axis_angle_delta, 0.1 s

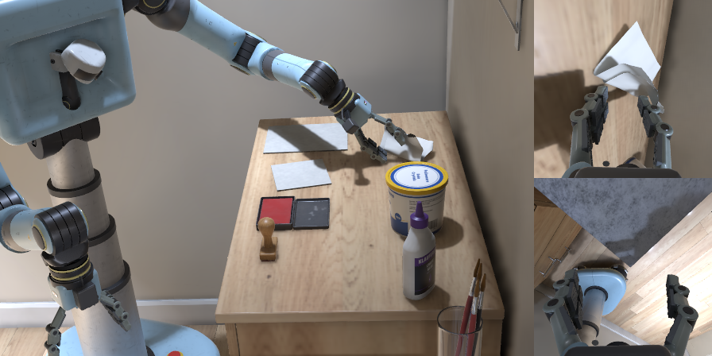R 513 -241 -14, -2 0 -100, 0 -100 0, 104. L 474 557 30, 50 45 -74, 55 50 67, 43. Camera 1514 -591 807, -70 53 -47, 64 76 -9

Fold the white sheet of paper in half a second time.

right position: 0.0 0.0 0.0
left position: -1.5 -1.4 0.7; rotation: -0.61 0.79 -0.12 8.6; gripper: 5.0
